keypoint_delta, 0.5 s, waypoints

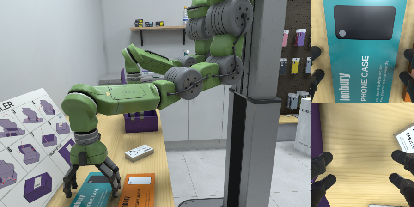R -93 281 867, 1 100 -7, 17 -7 -98, 79, tips 18 -47 147, 18 48 147, -18 48 147, -18 -48 146. L -186 378 505, 0 100 1, 100 0 -5, 112, tips 18 64 147, 18 -64 147, -18 -64 147, -18 65 146. Base. Camera 404, -1 26 97, 100 4 0

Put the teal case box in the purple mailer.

R501500501500499495498500504t500500500i500500500m500500500r500500500 L501513501487501499511499498t500494501i500509501m500508501r500490501 B500499500
